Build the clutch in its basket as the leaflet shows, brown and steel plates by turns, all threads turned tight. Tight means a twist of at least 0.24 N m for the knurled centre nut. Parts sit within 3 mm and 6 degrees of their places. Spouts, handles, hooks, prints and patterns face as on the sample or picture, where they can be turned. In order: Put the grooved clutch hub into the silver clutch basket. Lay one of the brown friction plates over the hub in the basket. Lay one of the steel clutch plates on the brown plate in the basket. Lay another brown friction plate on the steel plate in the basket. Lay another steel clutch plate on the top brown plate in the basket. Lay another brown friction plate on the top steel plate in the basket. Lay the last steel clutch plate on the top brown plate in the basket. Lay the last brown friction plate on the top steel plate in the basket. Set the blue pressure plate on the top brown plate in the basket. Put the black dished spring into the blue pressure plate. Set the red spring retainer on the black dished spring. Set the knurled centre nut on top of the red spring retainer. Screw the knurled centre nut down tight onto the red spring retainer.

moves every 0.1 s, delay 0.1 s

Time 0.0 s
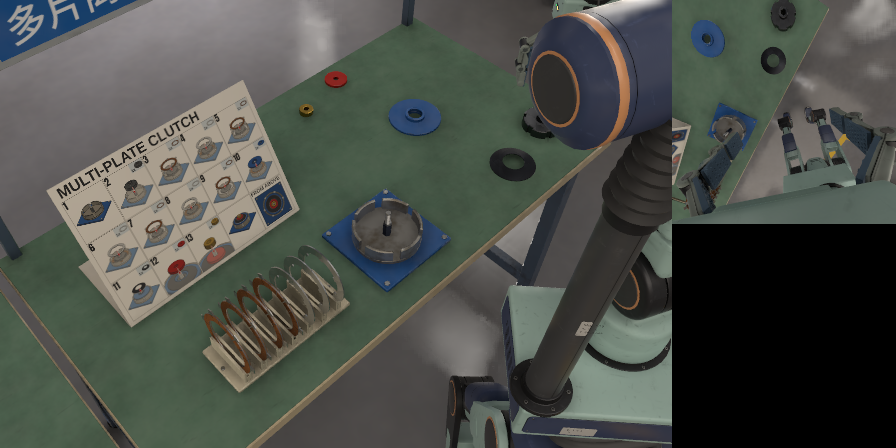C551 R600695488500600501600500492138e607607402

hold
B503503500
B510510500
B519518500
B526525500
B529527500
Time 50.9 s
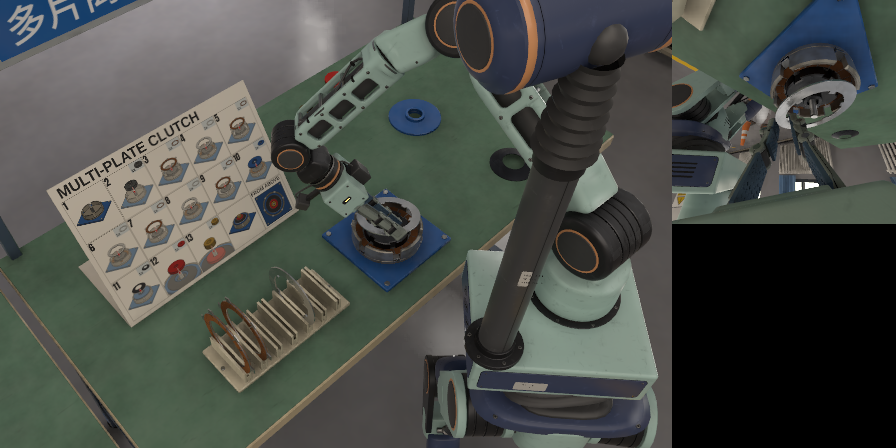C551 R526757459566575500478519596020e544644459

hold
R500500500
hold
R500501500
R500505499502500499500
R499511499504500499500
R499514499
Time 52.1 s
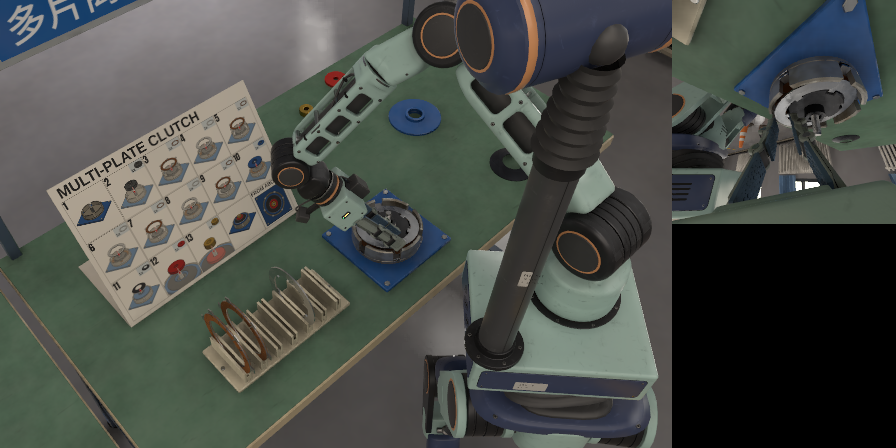C551 R526764458567574502478516596027e540649460

hold
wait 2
R499491500
R497482498499500501500
R490481494497500505500
R483485489493501509500e516488503
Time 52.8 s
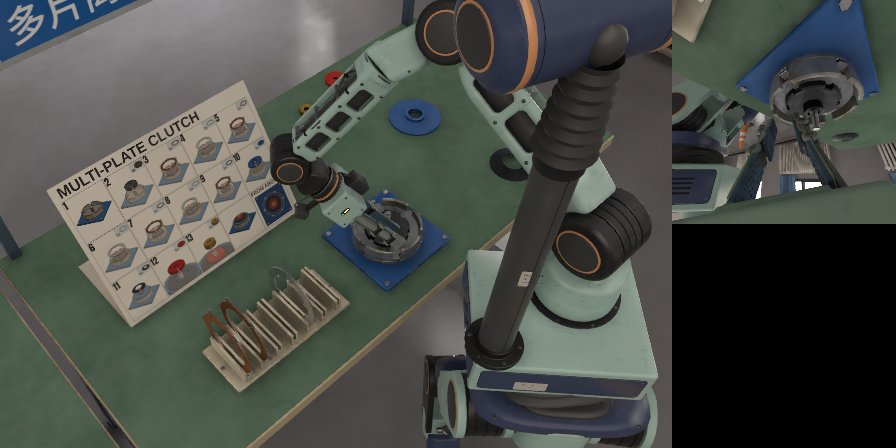C551 R526761458566575502478517596028e542646459

R475489485490502512500
R471492483489503514500
R469493481488502515500
R470494481488502515540
R470495481488502515540
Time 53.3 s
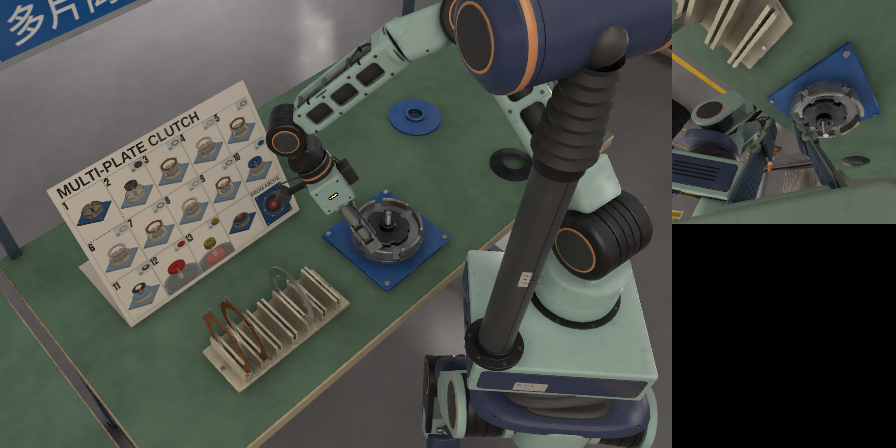C551 R512755450547587487476527593028e550641461

R469496481488503516540
R470496482488503516540
R470496482488502515540
R469496481488502515540
R469496481487502515540
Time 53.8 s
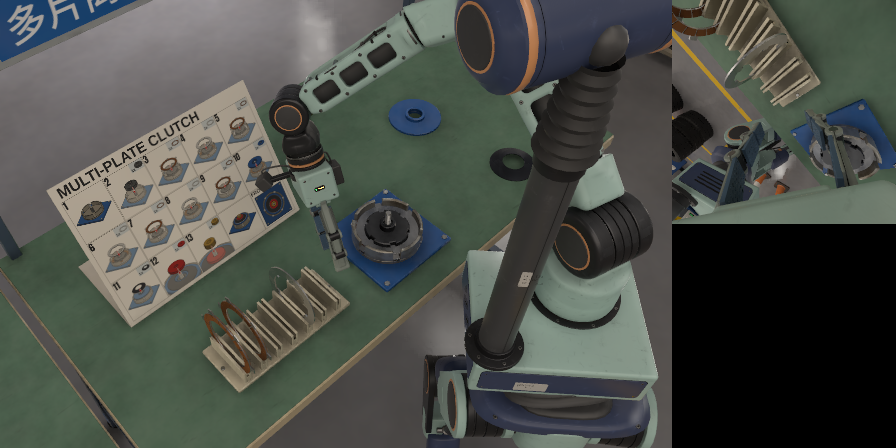C551 R496752440521592466469539587080e556642466

R470495482487503516540
R470495482488503516529
R470495482488502515500e510521520
R470495481488502515500e509526521
R470495482488503516500
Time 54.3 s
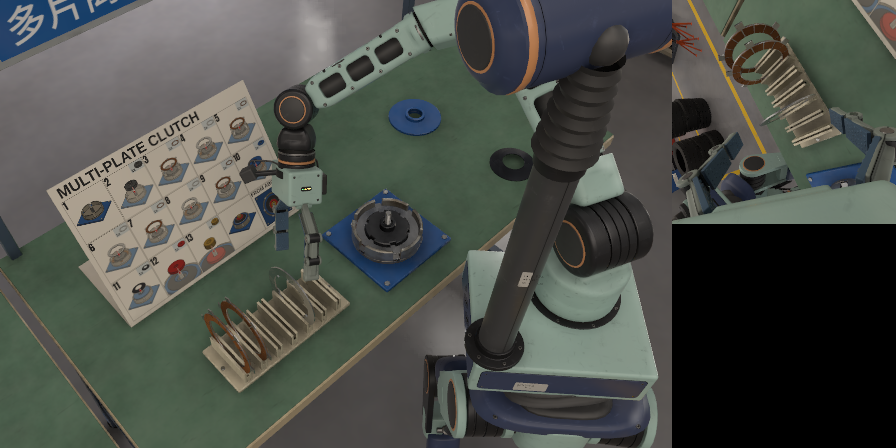C551 R479750430494584446460548578138e561650475

R470494481488503516500
R470495481488502515500
R469496482488502515500
R471497481488503515500
R474499481489503514500
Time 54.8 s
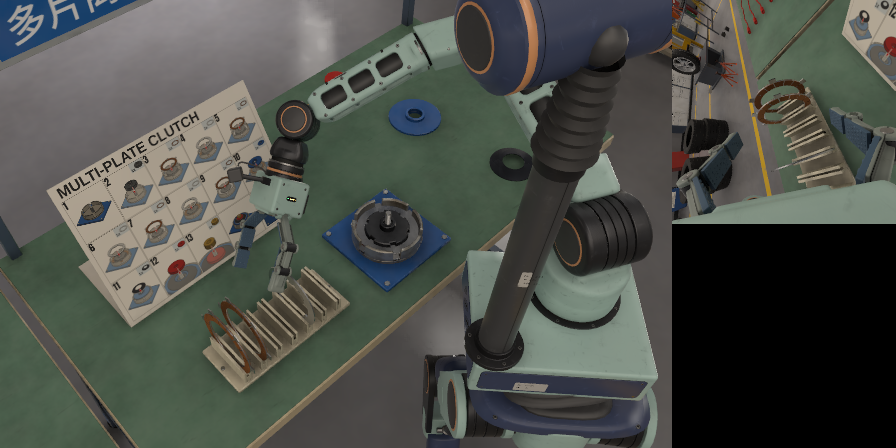C551 R463747421471565430449551569138e563667484

R479502483492502511500
R485504487494501508500
R492504491
R497504494498501502500
hold
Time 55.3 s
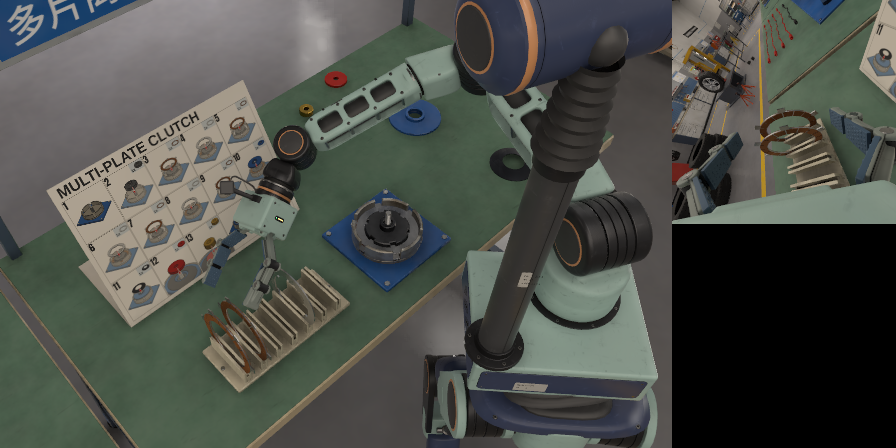C551 R453748413459549423441550564138e561683488

R500501499500500500500
hold
R500500500
R501501499
R501507495
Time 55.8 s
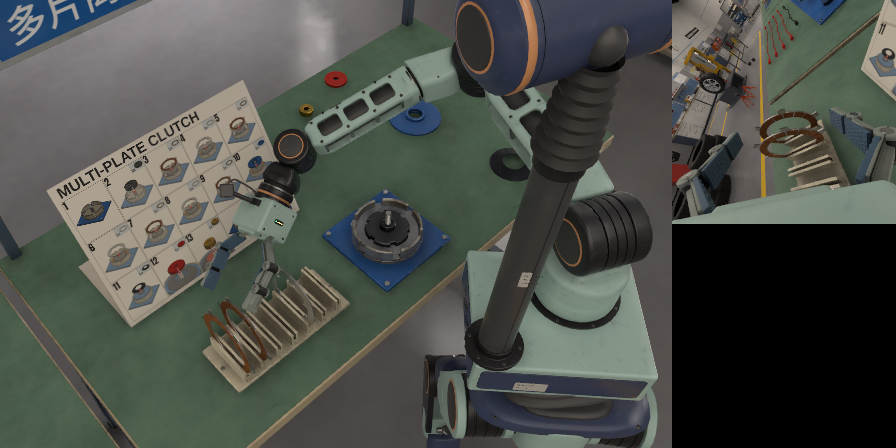C551 R452748412458549423441550564138e561684488

R502513492501501500500
R503515491
R504514492
R503510495
R502506498
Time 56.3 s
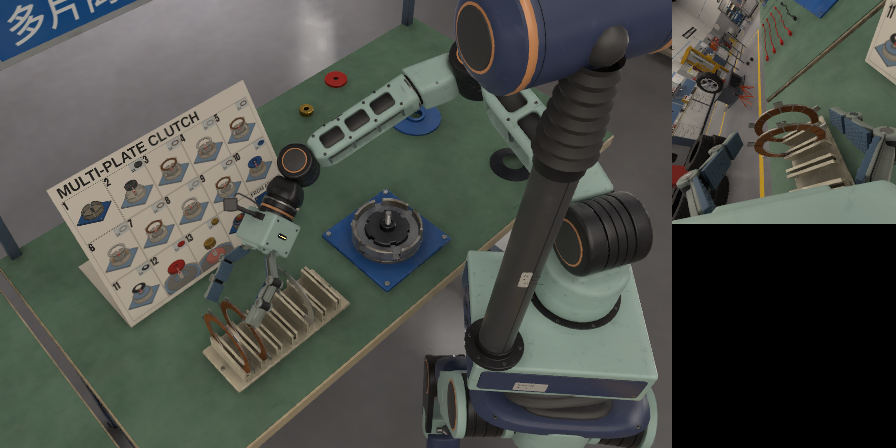C551 R454754408457549424442549565138e560687488

hold
hold
R500500500500500500484
hold
hold
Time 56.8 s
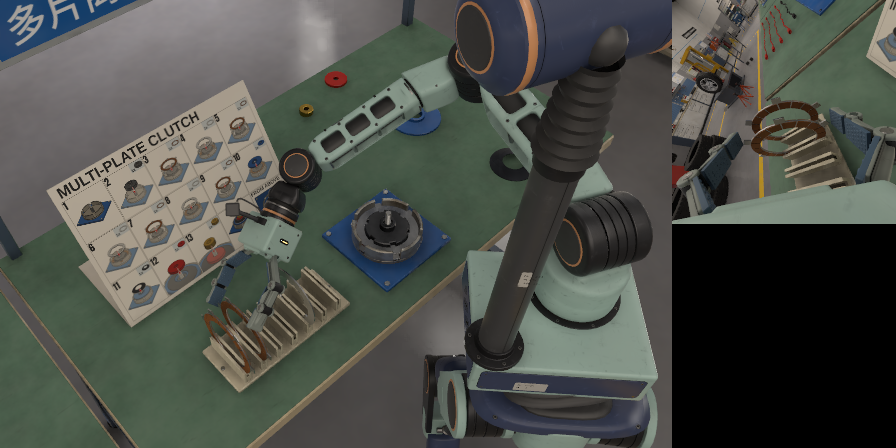C551 R454756408457549424442549565136e560688488

hold
hold
hold
hold
hold
R500490500
